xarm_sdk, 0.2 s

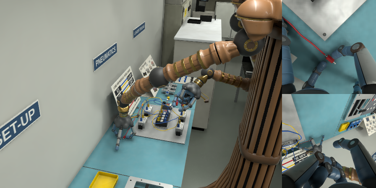R 383 14 289, 53 53 -67, 47 48 74, 0, tips 0 32 135, 30 0 179, 0 -24 87, -30 0 179. L 726 38 2, -1 0 -100, -100 0 1, 26, tips 0 23 163, 144 0 160, 0 -23 163, -145 0 159. Base. Camera 252 1447 1071, 22 -87 -44, -97 -26 2
right.set_servo_cartesian([382.8, 14.2, 288.7, 131.9, 0.4, 135.2])
right.set_gripper_position(0)
right.move_thumb(0.0, 31.6, 135.1)
right.move_index(29.8, 0.1, 178.9)
right.move_middle(0.0, -23.5, 86.6)
right.move_ring(-29.8, 0.1, 178.9)
left.set_servo_cartesian([726.2, 38.2, 2.0, 179.6, 0.0, -89.9])
left.set_gripper_position(114)
left.move_thumb(0.0, 22.8, 163.0)
left.move_index(143.6, 0.0, 159.8)
left.move_middle(0.1, -23.0, 162.7)
left.move_ring(-144.8, 0.1, 158.7)
base.move(0.0, 0.0, 0.0)

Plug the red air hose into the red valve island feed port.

right.set_servo_cartesian([382.9, 14.4, 288.6, 131.9, 0.3, 135.2])
right.move_thumb(0.0, 41.2, 109.1)
right.move_index(29.4, 0.1, 178.9)
right.move_middle(0.0, -21.8, 101.5)
right.move_ring(-30.1, 0.1, 178.8)
left.set_servo_cartesian([726.1, 37.5, -0.6, 179.8, 0.1, -89.9])
left.move_thumb(0.0, 22.3, 163.3)
left.move_index(146.9, 0.0, 156.6)
left.move_middle(0.1, -22.6, 162.1)
left.move_ring(-146.7, 0.2, 157.5)
base.move(-0.1, 0.0, 0.0)
